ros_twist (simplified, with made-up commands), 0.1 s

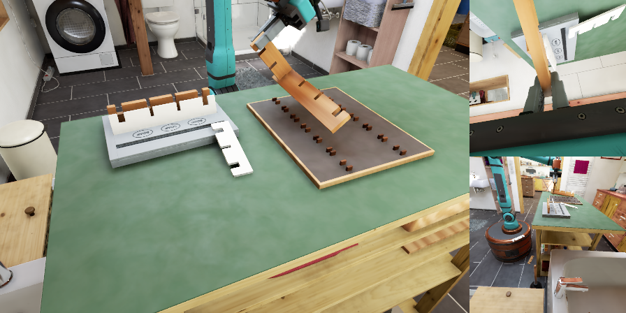R 566 132 1046, 29 -70 -66, 92 40 -1, 12. Base. Camera 1261 112 1253, -79 -4 -62, -5 100 0

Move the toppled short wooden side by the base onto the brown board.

twist: {linear: {x: -0.001, y: 0.022, z: -0.043}, angular: {x: 0.40, y: 0.11, z: -0.08}}
gripper: {position: 0.000}
cmd_vel: {linear: {x: 0.000, y: 0.000}, angular: {z: 0.00}}
